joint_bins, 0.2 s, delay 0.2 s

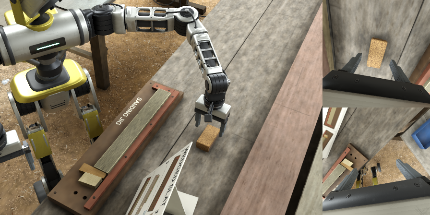R joints 113 41 -99 80 -74 99 -141, 504 -238 1057, 0 0 -100, 0 -100 0, 110. L joints 96 61 -107 78 96 -78 -44, 490 415 871, 0 0 -100, -87 -50 0, 81. Torso joints 370. Base. Camera 1164 -173 1848, -61 35 -71, 49 87 1

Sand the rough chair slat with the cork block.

129 128 128 128 128 129 128 255 124 126 121 125 129 138 127 187 126 128 128 128
